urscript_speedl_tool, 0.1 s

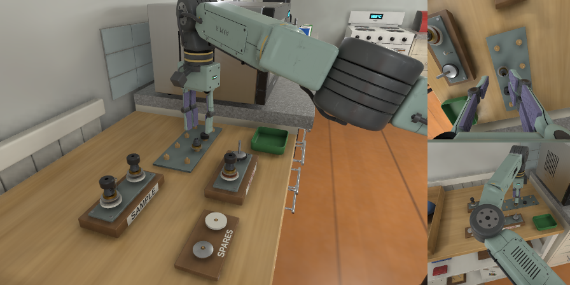R -32 281 617, 0 100 0, -84 0 55, 40. Camera 369, 0 48 88, 100 -1 0

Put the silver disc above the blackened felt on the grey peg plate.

speedl(in_tool([0.010, -0.207, -0.071, 0.00, 0.00, 0.00]), a=5)
rq_move(185)
